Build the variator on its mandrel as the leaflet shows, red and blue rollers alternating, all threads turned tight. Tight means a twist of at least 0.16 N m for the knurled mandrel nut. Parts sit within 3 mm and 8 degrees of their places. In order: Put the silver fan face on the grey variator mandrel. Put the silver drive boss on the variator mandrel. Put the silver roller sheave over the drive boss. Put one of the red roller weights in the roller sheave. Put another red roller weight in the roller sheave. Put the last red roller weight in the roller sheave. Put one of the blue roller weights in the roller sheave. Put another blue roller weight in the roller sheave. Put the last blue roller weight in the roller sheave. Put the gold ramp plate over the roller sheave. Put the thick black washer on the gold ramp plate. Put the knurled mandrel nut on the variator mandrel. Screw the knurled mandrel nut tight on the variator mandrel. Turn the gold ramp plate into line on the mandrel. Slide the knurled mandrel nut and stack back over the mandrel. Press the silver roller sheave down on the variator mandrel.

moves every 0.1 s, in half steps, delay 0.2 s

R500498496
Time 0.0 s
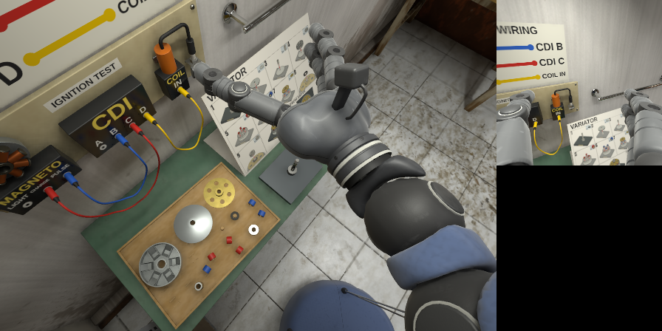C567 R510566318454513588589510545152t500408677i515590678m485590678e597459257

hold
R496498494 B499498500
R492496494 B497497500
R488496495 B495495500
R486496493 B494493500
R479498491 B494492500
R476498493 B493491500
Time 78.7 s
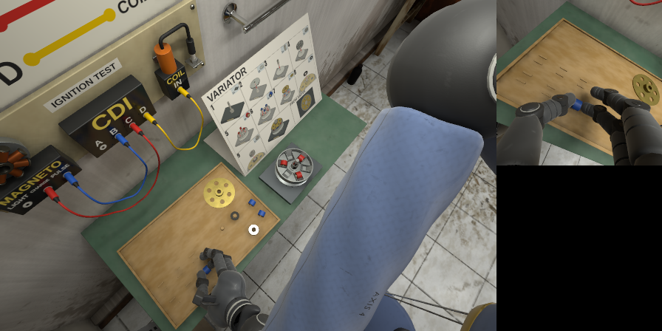C567 R479679252452577543539474588017t500482677i515531679m485513676e551541288

Rt500507498i500507500
Rt500509497i500507500
Rt500510496i500507500
hold
hold
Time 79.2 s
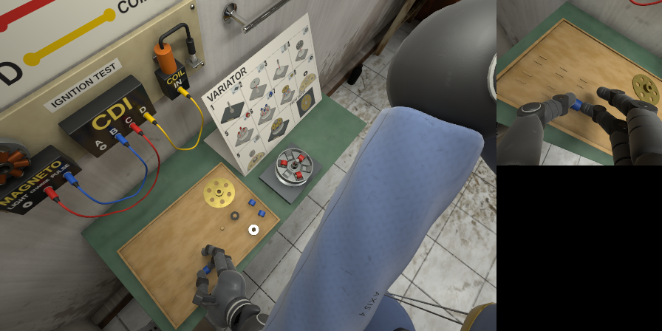C567 R479679251452577543539474588021t500483677i515541680m485512676e551541288

hold
R500476498
R502452502498502498500
R517428521494510494500
R533416544487516489500e559442559
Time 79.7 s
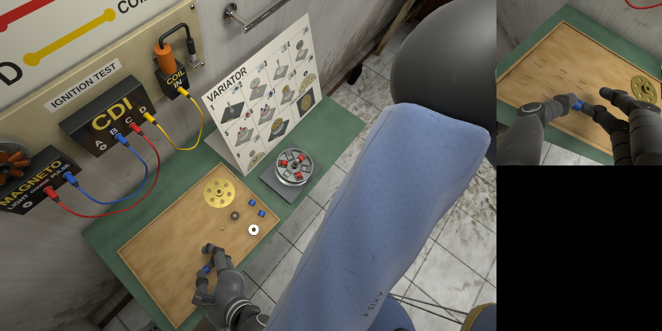C567 R479676252453577543539474588022t500485677i515545679m485513676e552540288

R550424571485518487500
R563438593485518487500
R572448602485518487500
R572452602485518485500
R572462602485518485500e604484594
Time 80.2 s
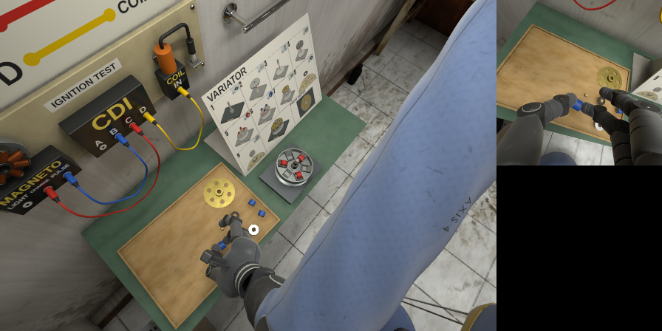C567 R492658269466585540550480585022t500485677i515545679m485513676e569527305

R574470604485518485500e603482580
R574480606485520485500e602466560
R574488606485520485500e600476558
R574496604485518485500e596502565
R574506606485518487500e592520567
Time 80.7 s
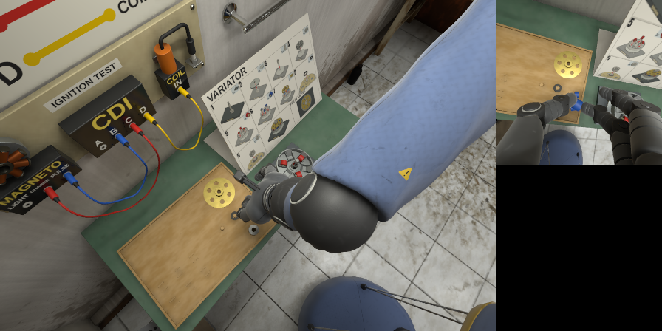C567 R512651297484594531561485578022t500485677i515545679m485513676e597519328

R572512604487516489500
R572516598491514488500
R561518581496508492500
R548518563498504496500e552522531
R532514540e535514520
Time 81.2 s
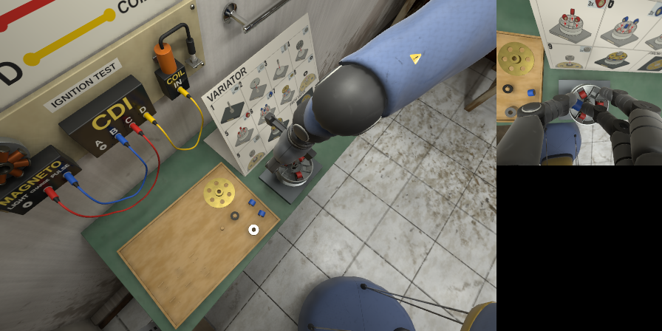C567 R533654324498598520571487570022t500485677i515545679m485513676e622523344

R519508523
R509502510
hold
R500498498
hold
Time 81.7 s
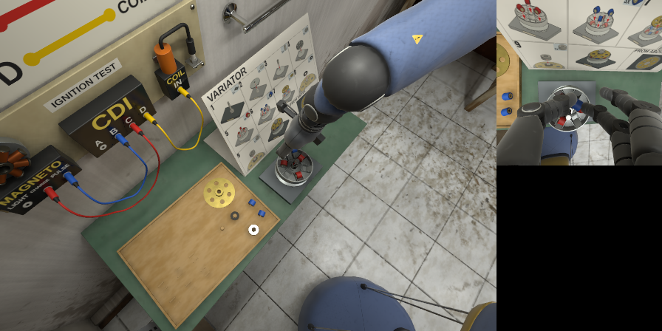C567 R539657333498598519571487569022t500485677i515545679m485513676e631526350

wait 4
R500496496
hold
hold
hold
R500510496
R500524496
R500532496
R500532496
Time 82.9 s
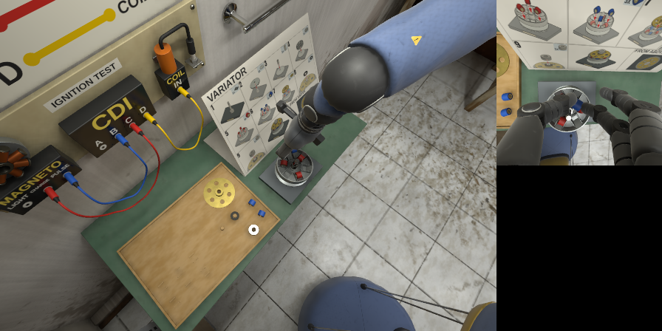C567 R539658333499598520571487569022t500485677i515545679m485513676e631527350

R500524496
R500514498
R500506498
hold
hold
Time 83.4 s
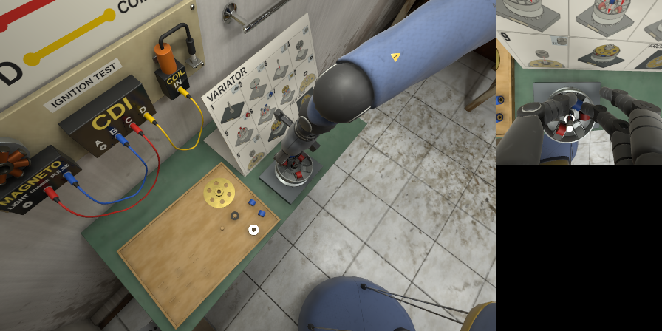C567 R539666333499598520571487569022t500485677i515545679m485513676e628531351

hold
Rt500496500i500501499m500505500
Rt500494500m500504499
Rt500493500m500504499
Rt500497500m500503500
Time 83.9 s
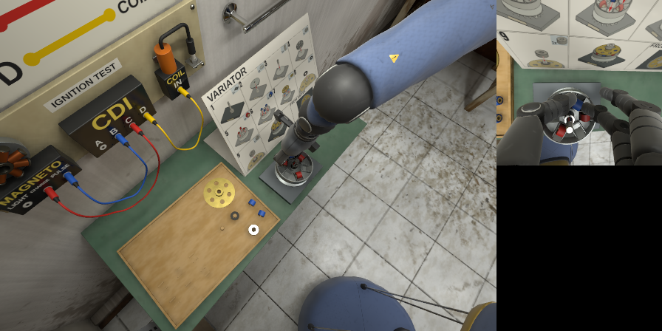C567 R539667333499598520571487569025t500483677i515546679m485515676e628532351

Rt500501500m500501502
Rt500503500m500498501
Rt500503500m500497501
Rm500498501
hold
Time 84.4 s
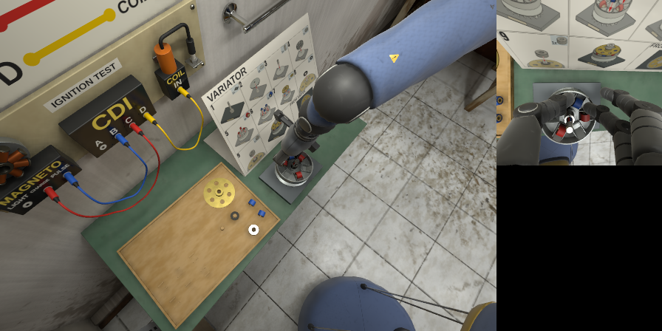C567 R539667333499598520571487569029t500481677i515546679m485517676e628532351

Rm500500501
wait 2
R500476496t500496500i500491499m500504500
R500454496502498502500i500488499e516476493
R499438488509492516500i500488500e546468499
R499436476516484531500i500488500e569474508
R487456451522480541500i500488500e553490511
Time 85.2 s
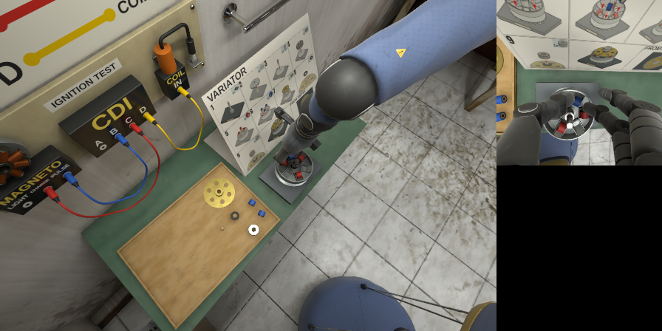C567 R539662333498598520571487570028t500479677i515540678m485519678e630529350

R474488423525478545500i500488500e508508506
R460514400528474540500t500502499i500501500m500499500e448516493
R458528392532472534500t500506498i500500499m500496499
R462536404529476524500t500501500i500499500m500501500e380538475
R472536424525482515500t500502499i500494499m500499499e380538465
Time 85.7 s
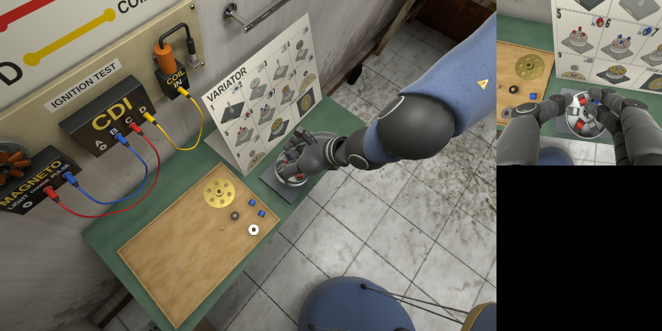C567 R532654318461585535559494580022t500478676i515525678m485520678e633525350

R476534437523486509500t500504499i500492499m500497499e377528451
R479534441522488507500t500497501i500496501m500501501e370520433
R479534445522490503500i500499501e369518421
R481534449520490501500e377520413
R484526459516492499500e401510418
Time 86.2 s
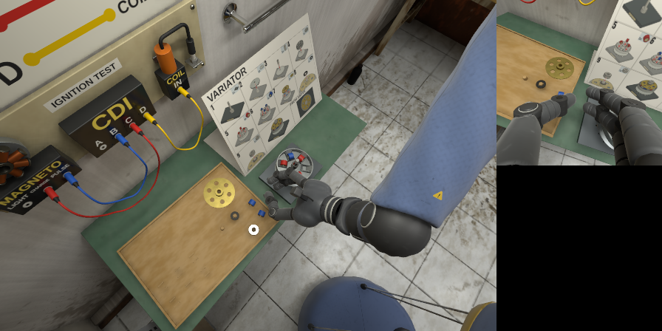C567 R524663300444570544547483586014t500483675i515521677m485518677e599531336

R490518473512496499500e430500434
R497506486e464500462
R502500494502500500500e491500490
Re502504504
hold
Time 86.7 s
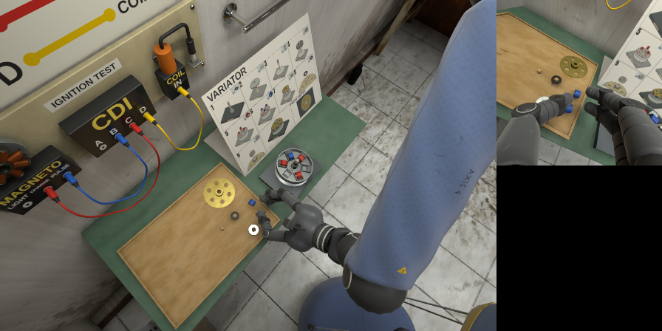C567 R520670290440563550541471586020t500478677i515521678m485520678e575532316

hold
R486506507
R473516516500498500500
R467530522500496500500
R467536522
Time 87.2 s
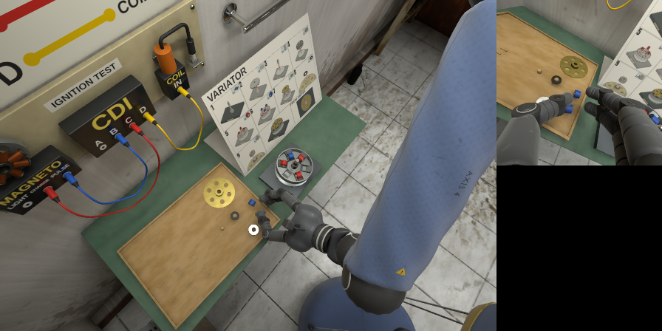C567 R519671291440563550541470586020t500478677i515521678m485520678e575533317

R477532513
R488522505
hold
R500500498
hold
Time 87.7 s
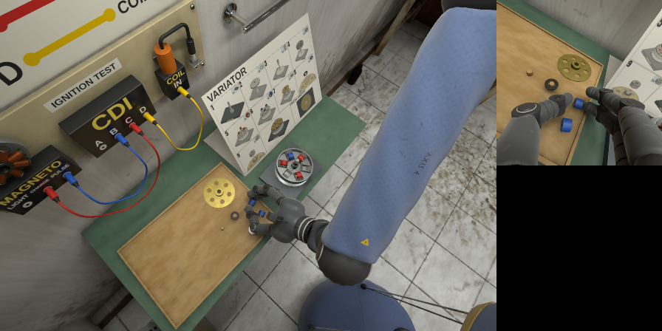C567 R512679296440563549540470587020t500478677i515521678m485520678e577542324

hold
hold
R500496496
hold
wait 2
Rt500506500i500506500m500490497
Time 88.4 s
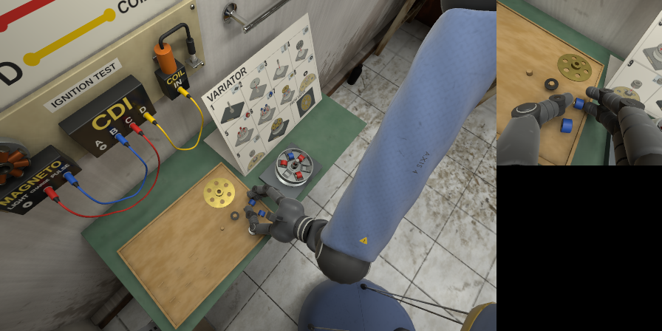C567 R512679296439563549540470587020t500478677i515521678m485520678e578542325

Ri500508501
Ri500508501m500490496
Rt500503500i500508501m500491496
Rt500504499i500508501m500490496
Rt500506498i500508500
Rt500508497i500507500m500492497
